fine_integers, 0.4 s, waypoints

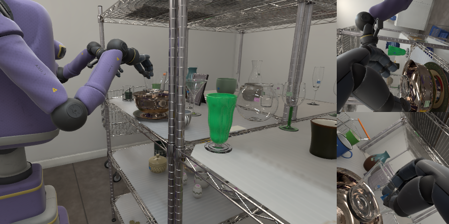R 538 -102 575, 57 10 -82, 64 57 52, 0, tips 17 33 105, 26 45 107, 7 45 107. L 455 59 574, 59 -33 -74, 18 94 -28, 54, tips 17 -5 106, 26 -75 107, 7 -75 107. Camera 166 -955 643, 47 85 -24, 88 -48 1
53850,-10165,57544,11751,23260,4940,0,1710,3275,10473,2632,4523,10704,718,4528,10706,45481,5867,57447,1106,24454,-4263,5425,1699,-546,10591,2632,-7531,10671,718,-7531,10671

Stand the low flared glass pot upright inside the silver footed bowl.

53847,-10345,51740,11756,23221,4968,0,2095,5960,9155,2632,2371,9247,718,3272,10038,45471,5871,57455,1109,24452,-4255,5378,1708,-557,10594,2632,-7553,10677,718,-7555,10668
